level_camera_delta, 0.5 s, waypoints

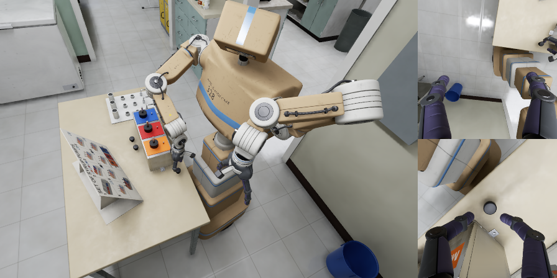R -60 1022 635, 0 100 1, -31 1 -95, 43, tips 0 -30 146, 0 29 146. L 144 651 343, 0 100 0, -57 0 82, 126, tips 0 74 146, 0 -74 147. Base. Camera 1093, 8 78 63, 100 -10 0

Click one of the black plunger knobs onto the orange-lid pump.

R498530495499499501500t500500500i500500500 L500500500500500500500t500500500 B500500500
